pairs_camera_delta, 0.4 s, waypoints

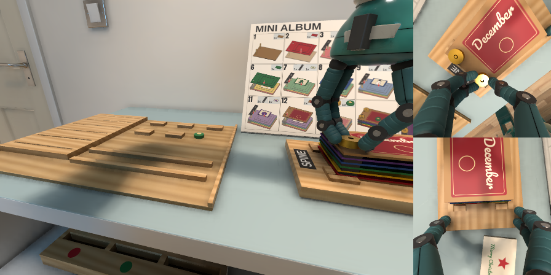R 354 36 251, -35 82 45, 26 -38 89, 114, tips 0 -66 146, 12 65 147, -12 65 147. L 191 -4 248, 2 93 36, 44 32 -84, 16, tips 0 19 145, 12 -16 146, -12 -13 146. Base. Head 30 21. Camera 1019, 0 -93 -36

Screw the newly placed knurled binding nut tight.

R: position x=+1 y=+5 z=+1 rotation rx=+0.4 ry=+0.1 rz=-0.4 grip=-2 thumb thumb_x=+0 thumb_y=+2 thumb_z=+1 index index_x=+0 index_y=+1 index_z=+0 middle middle_x=+0 middle_y=+0 middle_z=+0 | L: position x=+0 y=+0 z=+0 rotation rx=+0.8 ry=+47.6 rz=+18.7 grip=-15 thumb thumb_x=+0 thumb_y=-3 thumb_z=-1 index index_x=+0 index_y=+5 index_z=-1 middle middle_x=+0 middle_y=+3 middle_z=-1 | base forward=+0 left=+0 turn_left=+0.0 | head pan=+0.1 tilt=-0.1
